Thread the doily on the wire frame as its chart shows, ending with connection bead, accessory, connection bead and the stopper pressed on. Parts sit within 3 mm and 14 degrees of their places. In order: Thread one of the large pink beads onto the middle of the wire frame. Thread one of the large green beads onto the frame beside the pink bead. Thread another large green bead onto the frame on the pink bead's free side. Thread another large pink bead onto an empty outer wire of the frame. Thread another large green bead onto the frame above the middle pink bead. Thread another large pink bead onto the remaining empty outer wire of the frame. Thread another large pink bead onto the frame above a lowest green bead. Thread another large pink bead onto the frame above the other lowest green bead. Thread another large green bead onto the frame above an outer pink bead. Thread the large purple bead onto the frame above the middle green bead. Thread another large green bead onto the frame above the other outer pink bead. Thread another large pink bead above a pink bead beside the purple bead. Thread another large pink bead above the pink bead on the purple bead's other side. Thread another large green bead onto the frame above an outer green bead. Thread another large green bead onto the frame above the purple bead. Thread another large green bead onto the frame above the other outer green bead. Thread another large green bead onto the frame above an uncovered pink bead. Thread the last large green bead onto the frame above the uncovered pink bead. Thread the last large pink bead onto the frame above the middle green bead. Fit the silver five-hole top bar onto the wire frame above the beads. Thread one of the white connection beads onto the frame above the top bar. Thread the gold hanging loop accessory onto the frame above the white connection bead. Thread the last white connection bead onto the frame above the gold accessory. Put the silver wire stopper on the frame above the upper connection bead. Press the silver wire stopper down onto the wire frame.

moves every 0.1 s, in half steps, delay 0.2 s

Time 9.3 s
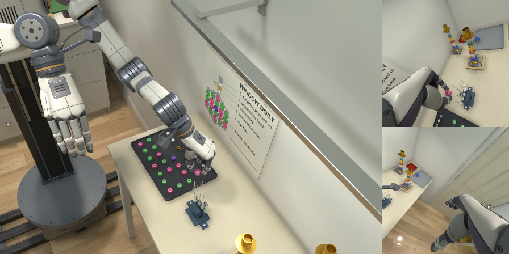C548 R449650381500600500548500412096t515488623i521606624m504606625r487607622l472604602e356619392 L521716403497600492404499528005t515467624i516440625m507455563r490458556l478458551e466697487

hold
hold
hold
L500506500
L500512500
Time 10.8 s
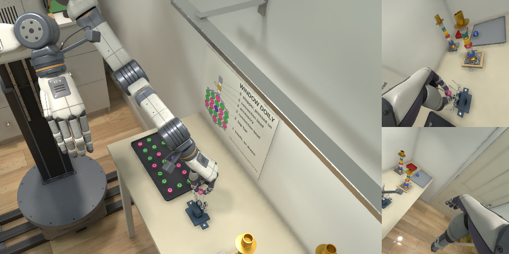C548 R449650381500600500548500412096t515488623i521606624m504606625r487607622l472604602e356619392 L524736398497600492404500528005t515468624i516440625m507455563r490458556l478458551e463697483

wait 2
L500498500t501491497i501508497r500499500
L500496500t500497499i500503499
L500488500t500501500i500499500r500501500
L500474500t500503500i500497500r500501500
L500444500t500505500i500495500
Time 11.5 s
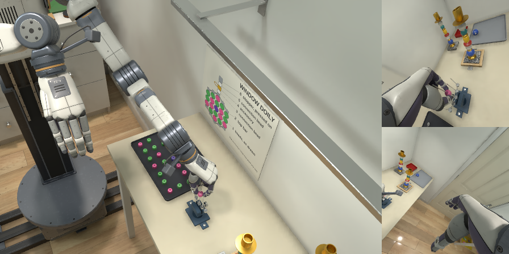C548 R449650381500600500548500412096t515488623i521606624m504606625r487607622l472604602e356619392 L524738398497600492404500528006t515468624i515439625m507455563r490458556l478458551e462698483

L500416500
L499394503m500500502r500500503l500501501e524478496
L494394511m500502507r500501503l501502505
L481442532502496499500m500502508r500501507l500502504
L468500553504494500500m500501506l501501506
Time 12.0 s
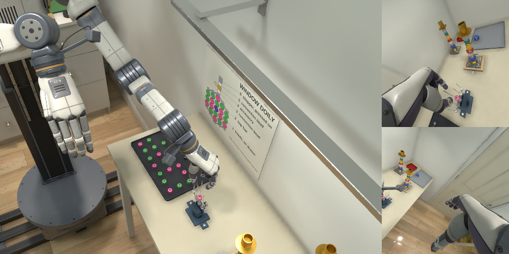C548 R449650381500600500548500412096t515488623i521606624m504606625r487607622l472604602e356619392 L524724399498600491404500528014t515473624i515434625m507455563r490459557l478458551e465695482

L461560560506490499500m500500505r500500503
L464588557506488499500t500499500m500500502r500500502l501501504
L467602551506488499500m499500502r500500502l500500502
L469606548506488499500m499499502r500500502
L469604548506488499500r500500502
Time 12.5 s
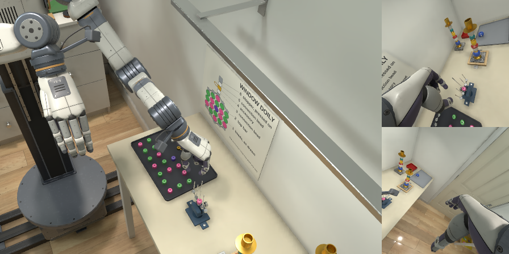C548 R449650381500600500548500412096t515488623i521606624m504606625r487607622l472604602e356619392 L518725409499600494402500522013t515473624i515434625m507457573r490460563l479461558e463701491

L469606548506488499500
L471602545506490499500e470526541
L475600539504492498500
L481586528502494499500
L489566516
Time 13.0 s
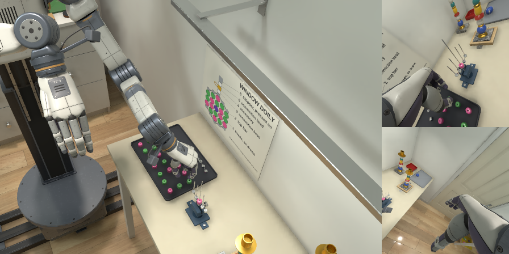C548 R449650381500600500548500412096t515488623i521606624m504606625r487607622l472604602e356619392 L510749420500600499401500513012t515472624i516434626m506456574r490460566l478461559e454710501

L497536503
hold
hold
L500498500
hold
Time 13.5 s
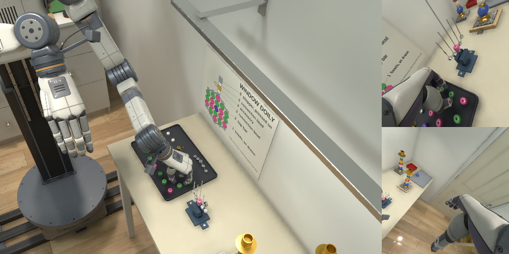C548 R449650381500600500548500412096t515488623i521606624m504606625r487607622l472604602e356619392 L508763424500600500401500510012t515472624i516434626m506456574r490460566l478461559e451713504

L501508502
L503524501
L501536502
L500532500
L500520500
hold
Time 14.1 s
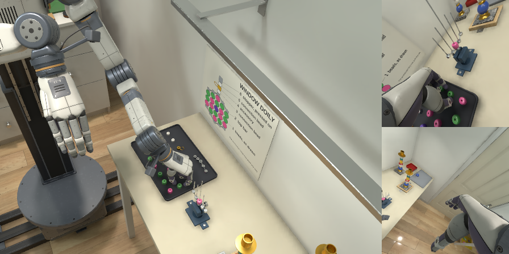C548 R449650381500600500548500412096t515488623i521606624m504606625r487607622l472604602e356619392 L508766424500600500401500510012t515472624i516434626m506456574r490460566l478461559e450713504

L500504500
hold
hold
Lt500495500i500505500
hold
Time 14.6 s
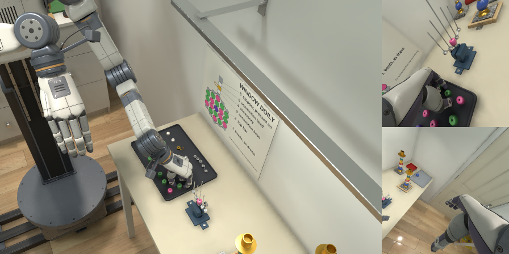C548 R449650381500600500548500412096t515488623i521606624m504606625r487607622l472604602e356619392 L508769424500600500401500510012t515472624i516434626m506456574r490460566l478461559e450713504

Li500505500
Lt500496500i500506500
Lt500498499i500503499
Lt501494498i501507497m500500498r500500498l500500499
L500500500t501489497i502510496m500500497r500500497l501500497
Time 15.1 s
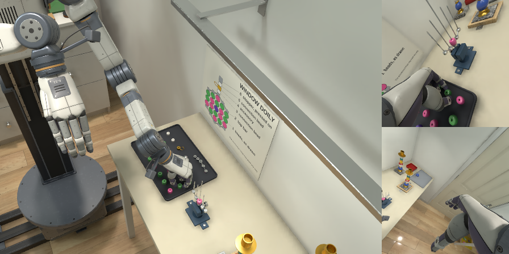C548 R449650381500600500548500412096t515488623i521606624m504606625r487607622l472604602e356619392 L508769424500600500401500510006t515468625i516438626m506456574r490460566l478461559e450713504

Lt501488497r500500497
Li501509497m500500497r500500497l501499497
L500498500i501510497m500500497r500500497
L500492500m500500497r500500497l500500498
L501468497m500500497r500500497l500500498
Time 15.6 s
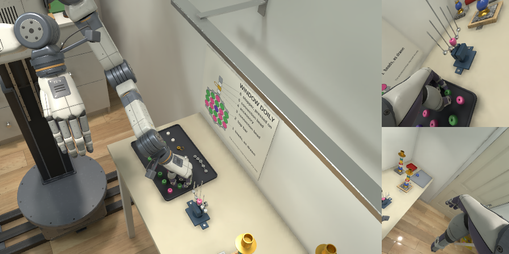C548 R449650381500600500548500412096t515488623i521606624m504606625r487607622l472604602e356619392 L508769424500600500401500510005t515467624i516440625m506456571r490460563l479460556e450713504

L502442495500502500500
L509412485500508500500m500500497r500499497l500499498
L514396477500512500500e535480491
L522390469502516499500m500500497l500499498
L522390465502516499500
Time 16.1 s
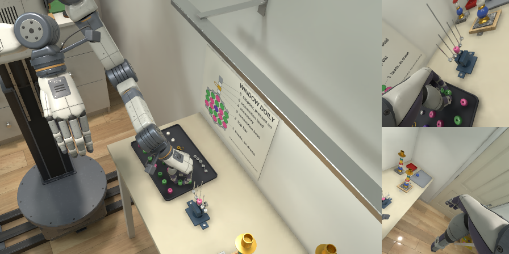C548 R449650381500600500548500412096t515488623i521606624m504606625r487607622l472604602e356619392 L509760423500600500401500512005t515467624i516440625m506456567r490460559l479459553e451712504

L526392460501516502500m500500497r500499499
L528396453501516502500
L536416441500512500500
L542442432500506500500r499499499
L539476438
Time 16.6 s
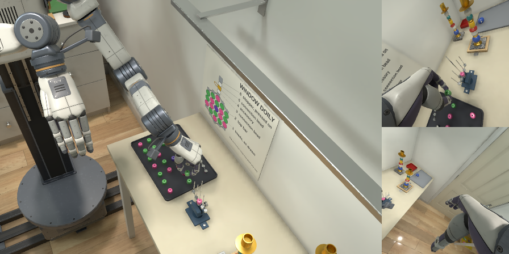C548 R449650381500600500548500412096t515488623i521606624m504606625r487607622l472604602e356619392 L514734415500600500403500524005t515467624i516440625m506455563r490459557l478458551e461705497

L529500455
L514512477
hold
L500502500
hold
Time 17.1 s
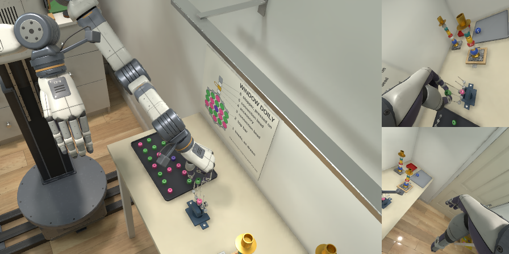C548 R449651381500600500548500412096t515488623i521606624m504606625r487607622l472604602e356619392 L522728403499600501404499527005t515467624i516440625m506455563r490458556l478458551e464697484

hold
L499506498
L500512500
L498520501
L499524503
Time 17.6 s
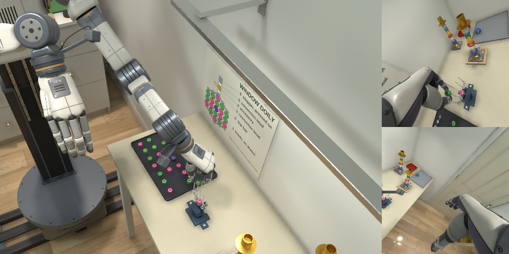C548 R449650381500600500548500412096t515488623i521606624m504606625r487607622l472604602e356619392 L522728403500600500404500527005t515467624i516440625m506455563r490458556l478458551e464697484

L498534501
L500538500
L500536500
L500528500
L500516500
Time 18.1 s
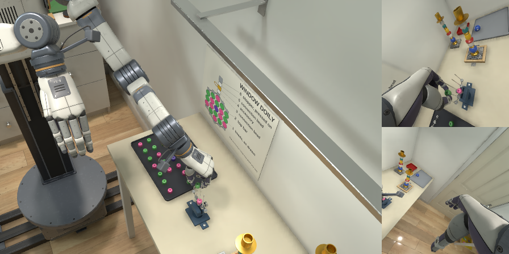C548 R449650381500600500548500412096t515488623i521606624m504606625r487607622l472604602e356619392 L522735403500600500404500527005t515467624i516440625m506455563r490458556l478458551e463698484

hold
hold
hold
Lt501494499i501505499
L500496500t501500500i500501500
L500486500t500502500i500498500
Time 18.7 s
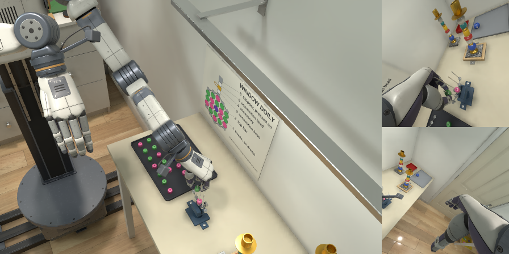C548 R449650381500600500548500412096t515488623i521606624m504606625r487607622l472604602e356619392 L522738403500600500404500527005t515467624i516440625m506455563r490458556l478458551e462699485

L501474502t500504500i500496500
L499450507t500504500
L497438519m500500501r500500501l500500501e518494516
L492468543500498500500m500501505r500500503
L489520566500494500500i499499500m500501504r500501504l501502505
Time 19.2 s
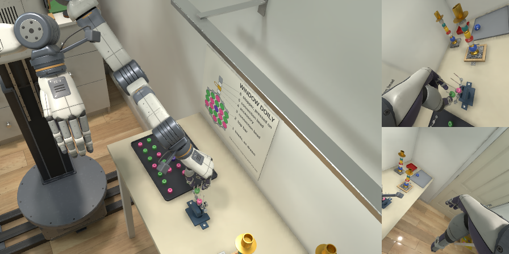C548 R449650381500600500548500412096t515488623i521606624m504606625r487607622l472604602e356619392 L522734403500600500404500527011t515471625i516436626m506455563r490458556l478458551e463698485

L487566575501488502500m500501507r500502507l500501503
L489582570500480500500r500500504l501503504
L488590564500476500500m500499504r500499503l501502503
L487592560500476500500m500499504r500500502l501501503
L488592558500476500500m500500502r500501503
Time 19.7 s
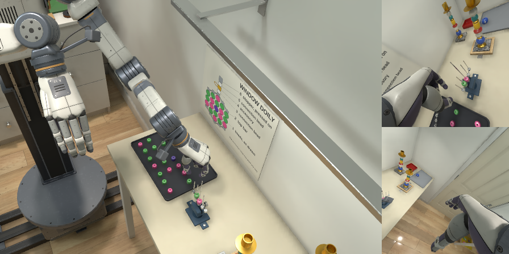C548 R449650381500600500548500412096t515488623i521606624m504606625r487607622l472604602e356619392 L519740418500600500402500518012t515473625i515434626m506457570r490459563l478461556e460706499

L492586551500478500500m500500502r500500502
L493574534500484500500m500500501r500500501l500499501
L497556519
L500532504m500500501l500500501
hold
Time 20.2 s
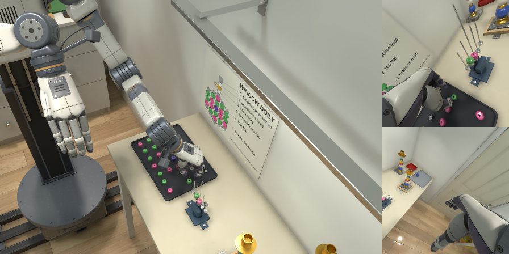C548 R449650381500600500548500412096t515488623i521606624m504606625r487607622l472604602e356619392 L517758429500600499400500502013t515473625i515434626m506457573r490459566l479461559e454711505

hold
hold
L499518498
L499534498
L499538498
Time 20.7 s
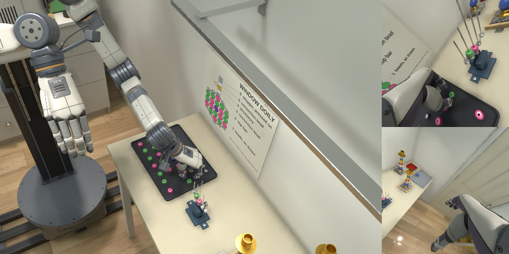C548 R449650381500600500548500412096t515488623i521606624m504606625r487607622l472604602e356619392 L517762429500600500400500501012t515473625i515434626m506457574r490459566l478461560e453711505

L500526500
L500514500
hold
hold
hold
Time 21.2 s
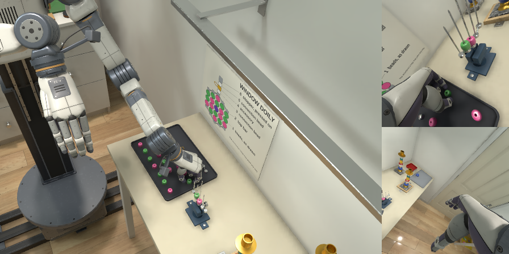C548 R449650381500600500548500412096t515488623i521606624m504606625r487607622l472604602e356619392 L517769429500600500400500501012t515473625i515434626m506457574r490459566l478461560e452712504

hold
Lt500494500i501506500
hold
Li501507500
Lt500497500
Lt500495498i500506498
Lt501491497i501509497m500500497r500500498l501499498
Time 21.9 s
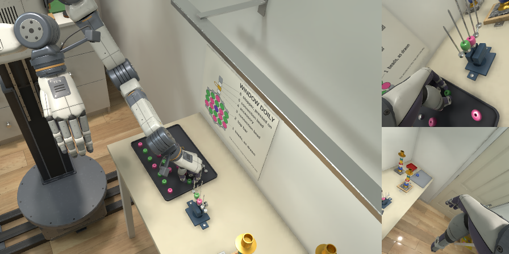C548 R449650381500600500548500412096t515488623i521606624m504606625r487607622l472604602e356619392 L517769429500600500400500501006t515468625i516439626m506457574r490459566l478461560e452712504

Lt501488496i502512496r500500497
Lm500500497l501500497
Lt501488497i502512496m500500497r500500497l501500497
L500498500m500500497r500500497
L501482497m500500497l500500498e510496502
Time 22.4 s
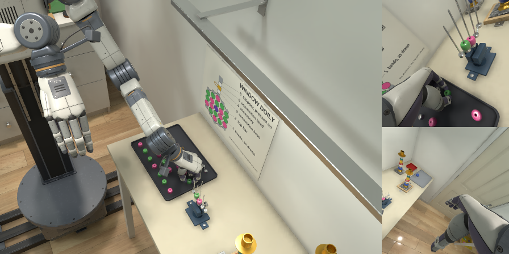C548 R449650381500600500548500412096t515488623i521606624m504606625r487607622l472604602e356619392 L517769429500600500400500501004t515467624i516440626m506457571r490459563l479461557e452712504

L502456495m500500497r500500497l500500498
L504428485500502500500
L509408470500508500500m500500497r500499497l500499498
L513398453502512499500
L515398444502514499500m500500497r500499498l500499498
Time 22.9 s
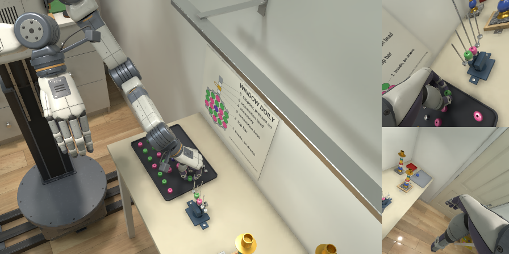C548 R449650381500600500548500412096t515488623i521606624m504606625r487607622l472604602e356619392 L517760428500600500400500502004t515467624i516440626m507456567r490460559l479460554e454711504

L515400439501514502500
L518400440501516502500
L518400440500516500500m500499499r499499499l500499499
L516402441500516500500
L517400438500516500500e531446445
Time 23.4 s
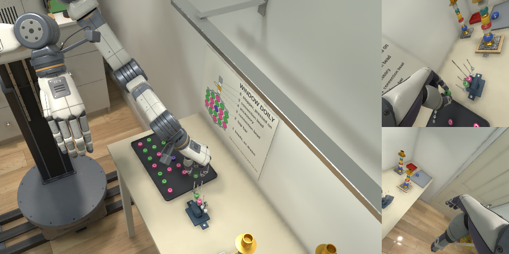C548 R449650381500600500548500412096t515488623i521606624m504606625r487607622l472604602e356619392 L521736415500600500401500514004t515467624i516440626m507456563r490458557l478459551e461704494

L517400438500516500500
L518418436500514500500
L519446429498510501500
L515498439
L508552464
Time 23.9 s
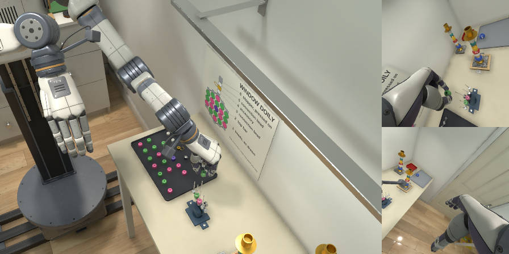C548 R449650381500600500548500412096t515488623i521606624m504606625r487607622l472604602e356619392 L525715400500600500403500526005t515467624i516440626m507455563r489458556l478458551e467692480

L500584489
L499580503
L500552504
L499524503
L498508501
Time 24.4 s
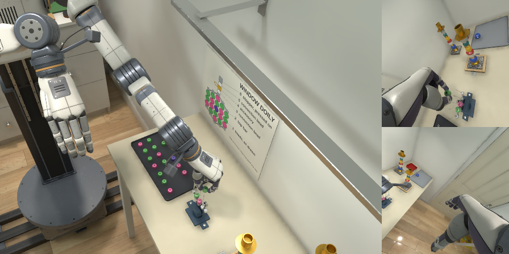C548 R449650381500600500548500412096t515488623i521606624m504606625r487607622l472604602e356619392 L527726394499600500404499527005t515467624i516440626m507455563r489458556l478458551e465689474

hold
hold
hold
L500504500
L499508498
L499514498
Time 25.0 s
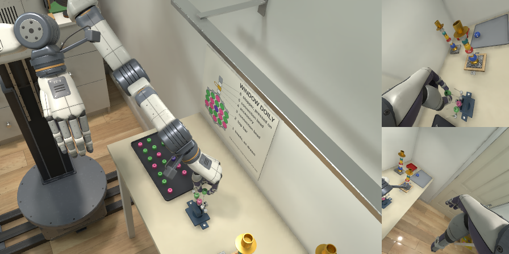C548 R449650381500600500548500412096t515488623i521606624m504606625r487607622l472604602e356619392 L526728394500600500404500527005t515467624i516440626m507455563r489458556l478458551e465690475

L499514498
L500514500
L500512500
L500510500
hold
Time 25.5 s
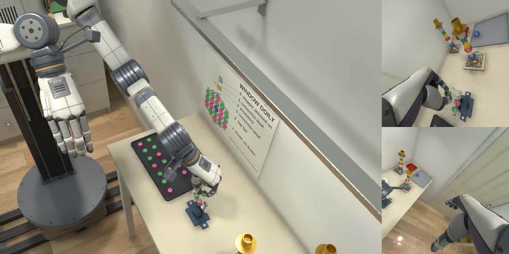C548 R449650381500600500548500412096t515488623i521606624m504606625r487607622l472604602e356619392 L526731394500600500404500527005t515467624i516440626m507455563r489458556l478458551e464690474

L500502500
hold
hold
L501514502
L500528500
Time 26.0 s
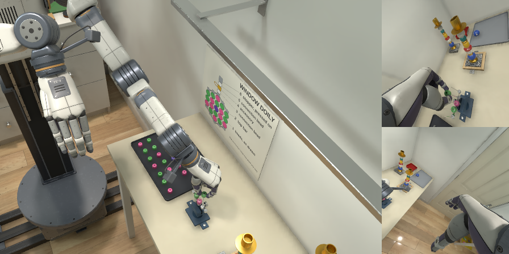C548 R449650381500600500548500412096t515488623i521606624m504606625r487607622l472604602e356619392 L526732394500600500404500527005t515467624i516440626m507455563r489458556l478458551e464690474

L500536500
L500530500
L500520500
hold
hold
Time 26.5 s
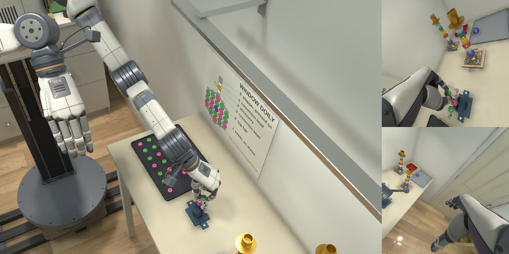C548 R449650381500600500548500412096t515488623i521606624m504606625r487607622l472604602e356619392 L527738394500600500404500527005t515467624i516440626m507455563r489458556l478458551e463691474

hold
L500498500t501491497i501509497
L500496500t500497499i500503499
L500486500t500501500i500499500
L500474500t500503500i500497500
L500444500t500505500i500495500
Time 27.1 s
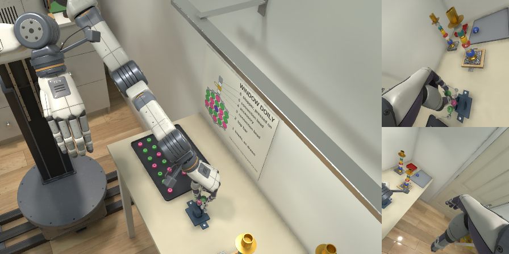C548 R449650381500600500548500412096t515488623i521606624m504606625r487607622l472604602e356619392 L526738394500600500404500527006t515468624i515439626m507455563r489458556l478458551e463691474

L500416500t500505500i499494500m500501505r500500503l501502504
L501390502t500503500i499497500m500501504r500501504l500501503
L498388510i500499500m500501508r500500505l501502506
L489426535t500499500r500500504l500501503e519502529
L481478563m499499504r500500503l500500503e512532558
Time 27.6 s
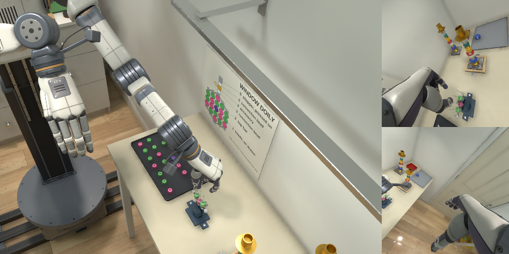C548 R449650381500600500548500412096t515488623i521606624m504606625r487607622l472604602e356619392 L526721394500600499404500527014t515473624i515433626m507456567r490458559l478460554e465689474

L476534582m499500502r500500502l500500502
L476566582m500500502r500500502
L476588580m500500502
L477592577m500500502l501500501
L475592578r500501501l501500501
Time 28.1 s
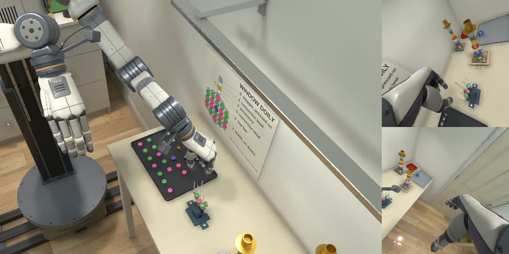C548 R449650381500600500548500412096t515488623i521606624m504606625r487607622l472604602e356619392 L522722409500600499404500527013t515473624i515433626m506457573r490458564l478461558e466697487

L475590578
L475592578r500501501
L477590577r500501501
L477592573e474522581
L480590565
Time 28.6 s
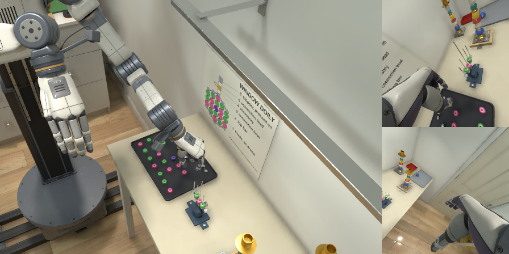C548 R449650381500600500548500412096t515488623i521606624m504606625r487607622l472604602e356619392 L516743427500600500404500527013t515473624i515433626m506457574r490459565l479461559e460708508

L487578545
L493562525
L497538508
hold
hold
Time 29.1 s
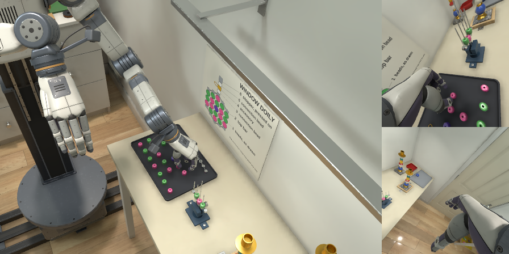C548 R449650381500600500548500412096t515488623i521606624m504606625r487607622l472604602e356619392 L512761438500600500404500527013t515473624i515433626m506457574r490460566l479461559e454712521

hold
L500516500
L500532500
L500538500
L500528500
hold
